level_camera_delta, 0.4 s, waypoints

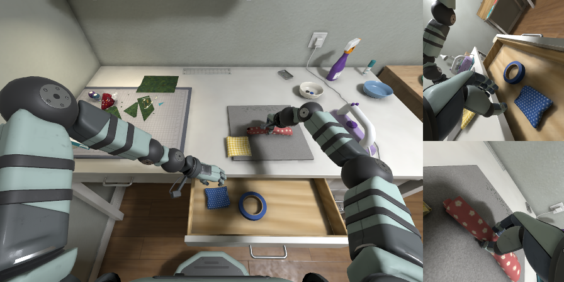R 263 609 539, 1 100 0, 1 0 100, 7, tips 12 23 105, 19 43 106, 4 41 104, -11 40 103. L 6 594 269, 12 99 11, -99 12 2, 32, tips 12 -17 105, 18 -62 105, 3 -61 105, -11 -62 102. Base. Head 0 52. Camera 754, 0 79 61, 100 0 0

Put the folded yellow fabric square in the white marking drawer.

R500501500500500500493t501519495i499493497m500499499r500498499 L521472548502502489499t500500500i500501500m500501500r500500500 B500500500
